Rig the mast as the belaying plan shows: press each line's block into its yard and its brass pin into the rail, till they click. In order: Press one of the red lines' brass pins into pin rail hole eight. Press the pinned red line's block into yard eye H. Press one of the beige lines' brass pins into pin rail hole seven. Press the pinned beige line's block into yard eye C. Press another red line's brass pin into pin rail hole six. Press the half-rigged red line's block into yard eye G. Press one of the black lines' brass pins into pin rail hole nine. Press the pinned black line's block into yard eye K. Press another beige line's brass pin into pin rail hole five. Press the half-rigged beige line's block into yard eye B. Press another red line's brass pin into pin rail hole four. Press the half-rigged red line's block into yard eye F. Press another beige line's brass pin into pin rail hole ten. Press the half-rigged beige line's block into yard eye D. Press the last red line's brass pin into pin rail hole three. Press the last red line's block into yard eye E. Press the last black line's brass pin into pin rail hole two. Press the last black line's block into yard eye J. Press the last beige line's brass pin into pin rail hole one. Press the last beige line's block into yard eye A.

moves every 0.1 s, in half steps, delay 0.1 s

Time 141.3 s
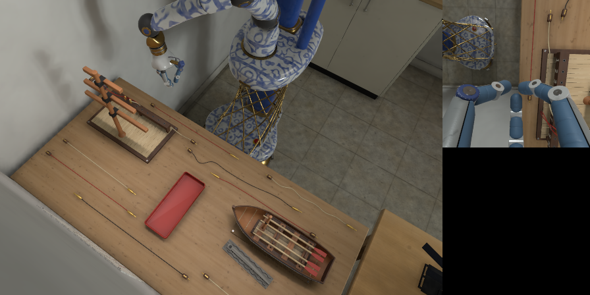C562 R464742451522597486412513454014t500483645i512507644m488507644e523643457

R505508488500512496500
R503506492500508496500
hold
hold
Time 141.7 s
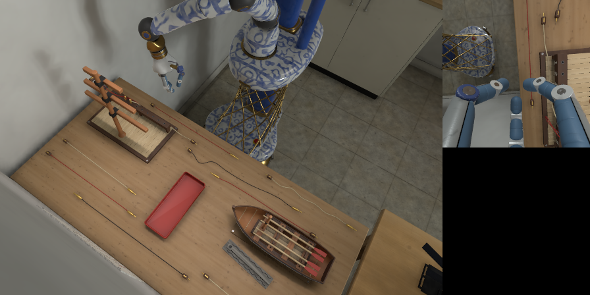C562 R466744448525596484409517463025t500479647i518510646m483510646e522645455

hold
R502502498500502500500
R502504494500504498500
R503508490500510496500
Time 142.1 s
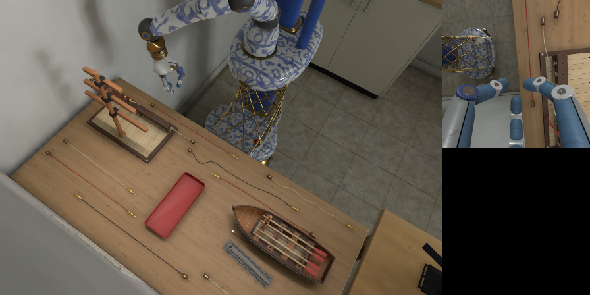C562 R466744448525595484408518464025t500479647i518510646m482510646e522645455

R505510486502514494500
R509514481501516492500
R511516477501518492500
R508516475501520490500
